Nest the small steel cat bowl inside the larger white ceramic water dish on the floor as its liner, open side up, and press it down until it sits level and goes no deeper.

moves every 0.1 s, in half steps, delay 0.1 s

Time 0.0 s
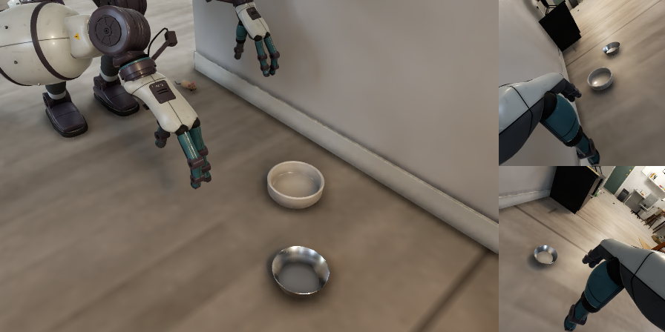C540 R464624402499600500565501424119t521486652i530630654m506630655e335586442 L502640539499600500434500576119t521513652i530370654m506370654e423574653

hold
L501502487t500497501i500503501m500504500
R500500500 L503506468498500499500t500493501i500507501m500507500
L505510441497502497500t500490501i500510501m500510500
L509514419495502496500t500490500i500510500m500510500
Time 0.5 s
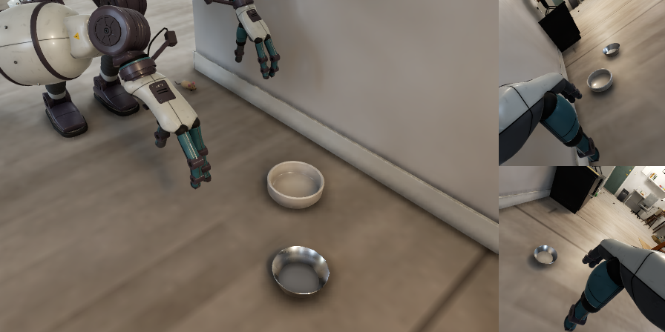C540 R464624402499600500565501424119t521486652i530630654m506630655e335586442 L502641535499600499435500576111t522508653i530377655m506375654e423576651

L511516398493502495500t500490500i500509500m500510500
L510520391492502494500t500490500i500509500m500511500
L510520389492502492500t500490500i500510500m500511500
L510520389492502492500t500489500i500510500m500511500
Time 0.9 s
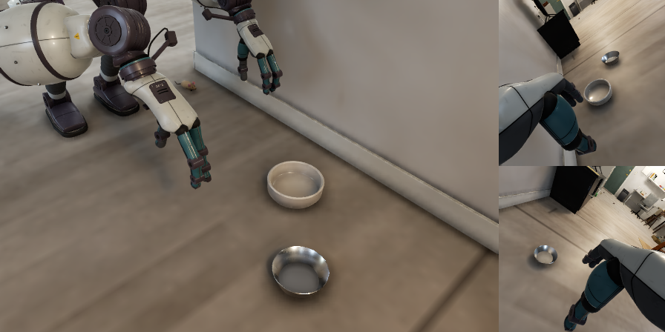C540 R464624402499600500565501424119t521486652i530630654m506630655e335586442 L504644514503600494436506576085t522495653i530389655m506389654e426587636

L511520387492502492500t500489500i500510500m500510500
L510520389492502494500t500490500i500510500m500510500
L510522389493502495500t500490500i500511500m500511500
L512524390492502492500t500491500i500511500m500511500
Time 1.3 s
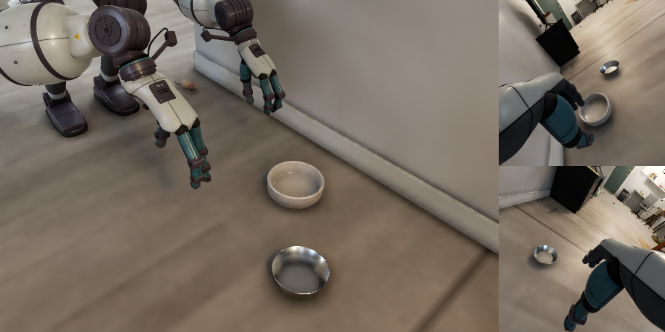C540 R464624402499600500565501424119t521486652i530630654m506630655e335586442 L507649491507599490437513577059t522482653i530403655m506403655e427596616

L512524390492502492500t500491500i500506500m500505500e527520420
L511524392492504494500t500497500i500505500m500505500e541514429
L511526392492504494500t500497500e554508434
L511528392492502494500t500501500m500501500e555504432
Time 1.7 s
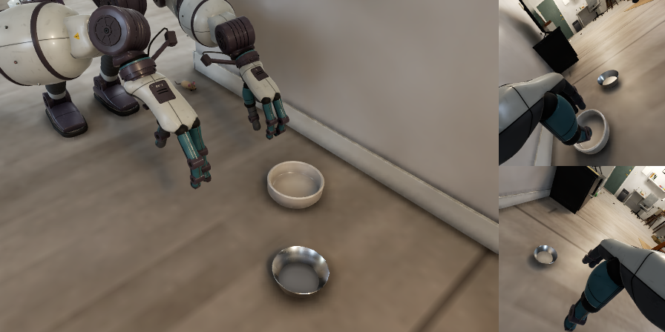C540 R464624402499600500565501424119t521486652i530630654m506630655e335586442 L509654467511598485440519577041t522473653i530412655m506412655e433601598

L513530393492502492500t500491498i500507498m500503499e560500432
L513530393492502494500t500499500i500501500m500501500e563496429
L513534393492502494500t500498500i500501500m500501500e558494425
L514534395492502494500t500502501i500497501e552490418
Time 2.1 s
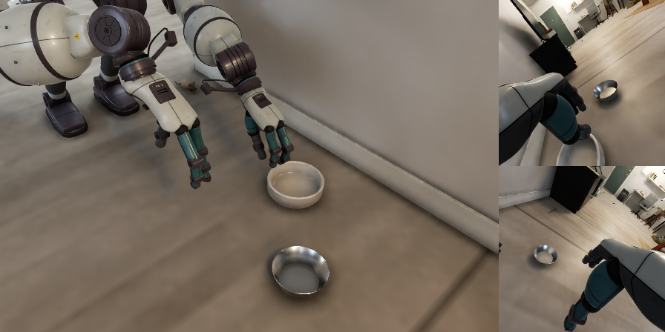C540 R464624402499600500565501424119t521486652i530630654m506630655e335586442 L511660444515597480441525577034t522470653i530416654m506414654e445601583

L514538395492502494500e530492409
L517540399492502494500
L515548400493502495500
L519552406493502495500
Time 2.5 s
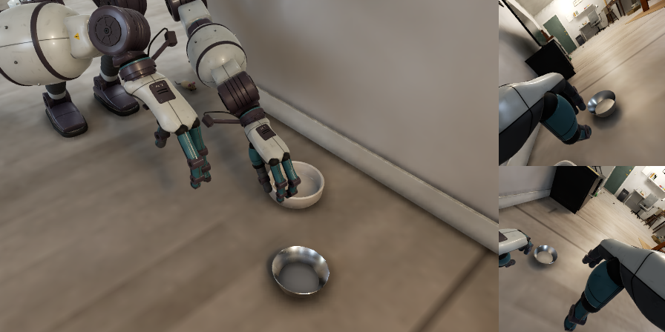C540 R464624402499600500565501424119t521486652i530630654m506630655e335586442 L514668422518595475444531577036t521471653i530414655m506414654e451599563

L517554418
L516554437
L512544457
L508534477
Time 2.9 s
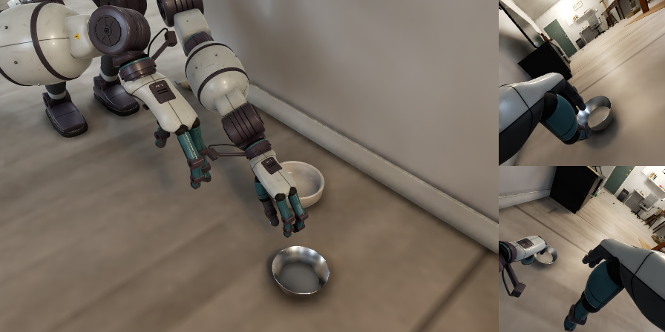C540 R464624402499600500565501424119t521486652i530630654m506630655e335586442 L517679406520594472445534576036t521471653i530414655m506414654e451595540

L503522493
hold
hold
L500500500
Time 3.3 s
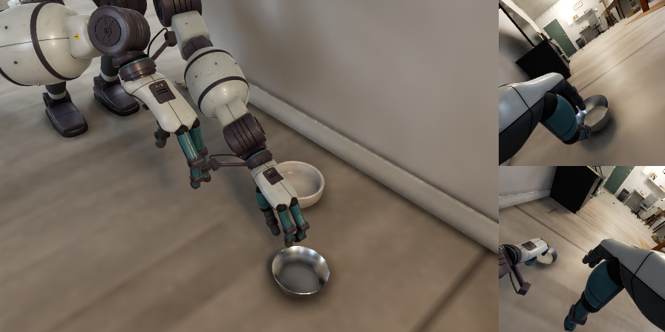C540 R464624402499600500565501424119t521486652i530630654m506630655e335586442 L518683404520594472445534576036t521471653i530414655m506414654e450593532

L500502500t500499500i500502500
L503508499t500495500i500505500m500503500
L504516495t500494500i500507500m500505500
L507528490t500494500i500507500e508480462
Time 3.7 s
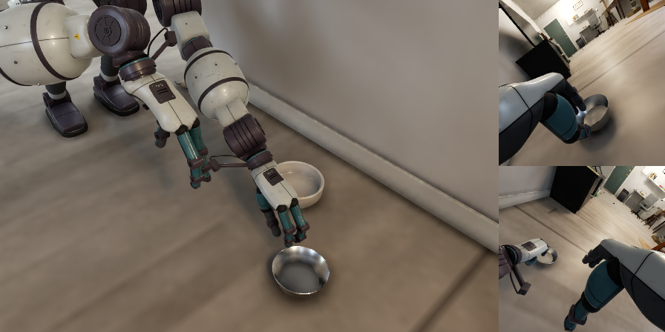C540 R464624402499600500565501424119t521486652i530630654m506630655e335586442 L518684403520594472445534576031t522468653i530417655m506416654e450592532

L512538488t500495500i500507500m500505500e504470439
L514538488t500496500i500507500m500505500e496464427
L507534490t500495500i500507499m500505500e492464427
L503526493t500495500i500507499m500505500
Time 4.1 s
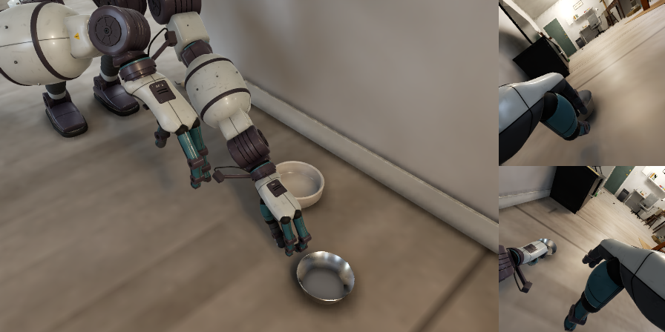C540 R464624402499600500565501424119t521486652i530630654m506630655e335586442 L521692401520594472445534576015t522461653i530428655m506423654e450585517

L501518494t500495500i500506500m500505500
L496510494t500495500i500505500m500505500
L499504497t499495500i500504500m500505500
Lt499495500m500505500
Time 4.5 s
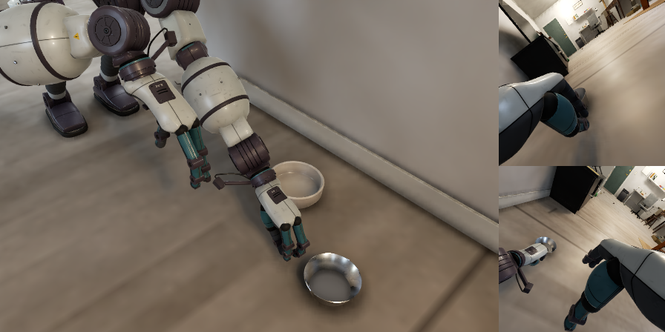C540 R464624402499600500565501424119t521486652i530630654m506630655e335586442 L520694400520594472445534576004t522455654i530434655m506429654e450580509

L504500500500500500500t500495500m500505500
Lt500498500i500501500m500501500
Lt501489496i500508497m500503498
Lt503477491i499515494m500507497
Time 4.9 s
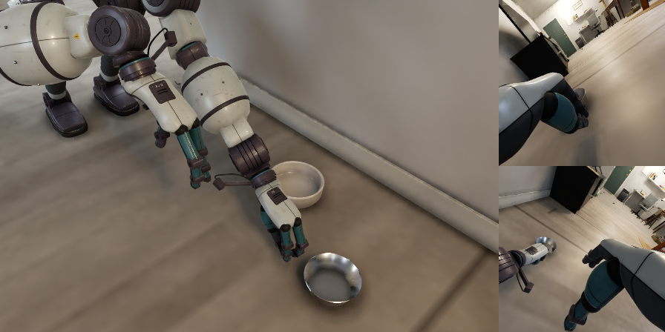C540 R464624402499600500565501424119t521486652i530630654m506630655e335586442 L521694400520594472445534576000t521450653i530436655m506434654e451579508

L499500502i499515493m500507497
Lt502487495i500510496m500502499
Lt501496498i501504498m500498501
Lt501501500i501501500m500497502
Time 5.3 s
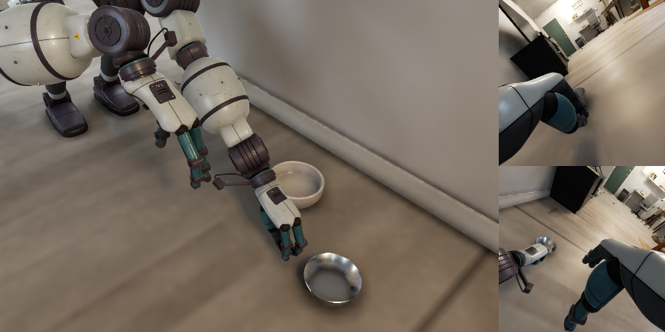C540 R464624402499600500565501424119t521486652i530630654m506630655e335586442 L521695400520594472445534576000t521448652i531436655m506437653e450580509

L502496501t500501500i500500499m500497501
L506486501t500507501i500493501m500492501
L506474501501498498500t500516501i501487501m500485501
L510454498501496498500t500520501i500480501m500482501
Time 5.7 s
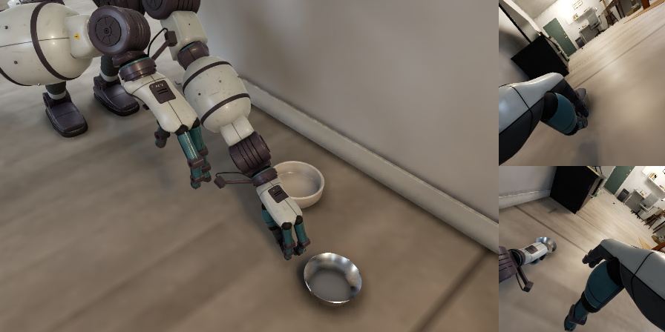C540 R464624402499600500565501424119t521486652i530630654m506630655e335586442 L522692400520594473445534576008t520456653i531429655m506427655e450583514

L514438497500494500500i499484500m500487500
L524426495497494501500t501507499i499491499e531524565
R500500500 L532420492497492501500e535512545
L543422492500492500500t501501500m500499500
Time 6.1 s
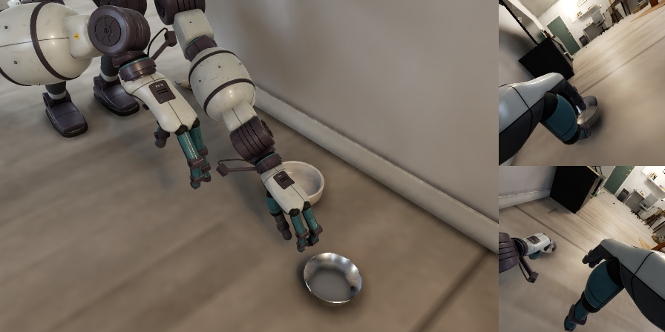C540 R464624402499600500565501424119t521486652i530630654m506630655e335586442 L525679399521594473441534573036t521470653i530414655m506414655e453588524

L543436492500494500500t500500501
L537454494i500501500
L527470494t500499500
L516484498
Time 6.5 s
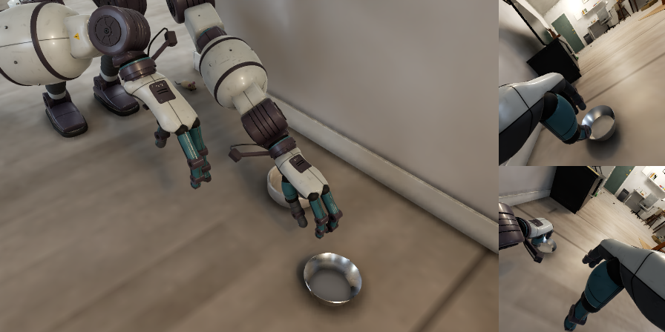C540 R464624402499600500565501424119t521486652i530630654m506630655e335586442 L534667397522594474439534571036t521470654i530414655m506414655e460587528

hold
L504500502
hold
hold
R500504500e503512512 L500504500
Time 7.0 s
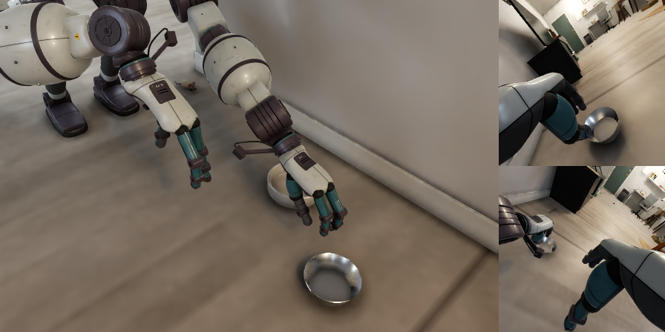C540 R464624402499600500565501424119t521486652i530630654m506630655e335586442 L535666397522594474439534571035t521470653i530414655m506414655e461587528

R500518500e512540538 L497520501e482522492
R499538502e520568556 L497538501e469542487
R500552500e523578562 L497552501e468552484
R500554500e524576560 L501552498e474548480
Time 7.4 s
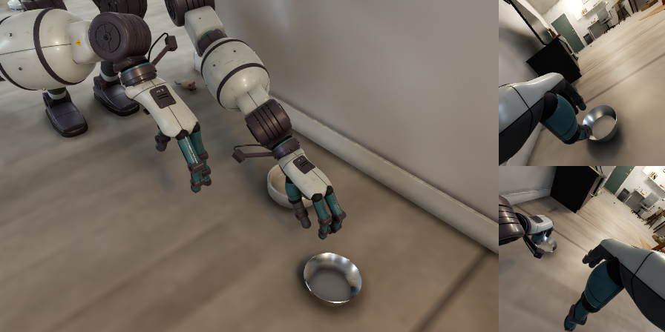C540 R464629402499600501565501424119t521486652i530630654m506630655e338597452 L534672398522594474439534571035t521470653i530414655m506414655e457594526

R501542498e523564549 L501542498e480544485
R500538500e521556544 L499536497e481542488
R500532500e521552544 L503532499e483538488
R499524502e524548545 L501524498e482534490
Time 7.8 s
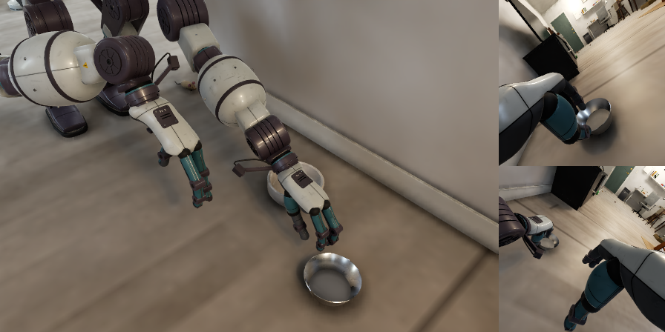C540 R464638402500600501565501424119t521486652i530630654m506630655e341607459 L535680397522594474439534571035t521470653i530414655m506414655e454601524

R499510497e520528535 Le485518494
R500502500
hold
hold
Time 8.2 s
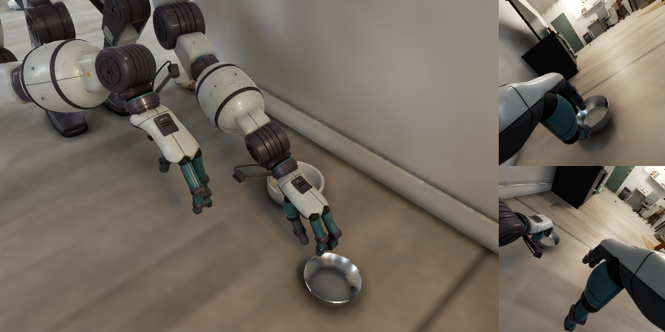C540 R464641402500600501565501424119t521486652i530630654m506630655e345613466 L535683397522594474439534571035t521470653i530414655m506414655e451605523

hold
L503512499t500497500i500503500m500503500
L504524495t500495500i500505500m500505500e514490487
L508538491t500495500m500505500e524482475
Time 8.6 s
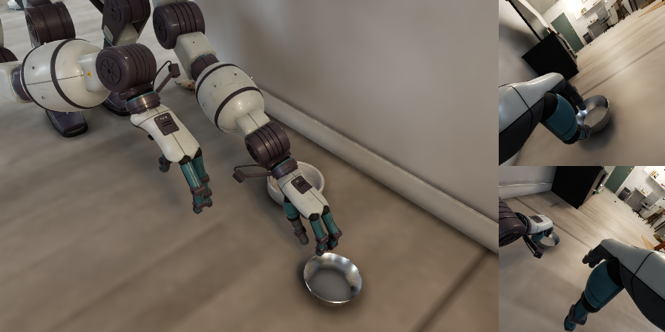C540 R464641402499600501565501424119t521486652i530630654m506630655e345613466 L535683397522594474439534571034t521469653i530415655m506414655e451604522

L512542488t500496500i500505500m500505500e528474466
L510542491t500496500i500505500m500505500e526472463
L508534492t500496500i500505500m500505500e521474466
L505522493t500496500i500505500m500505500e516478472
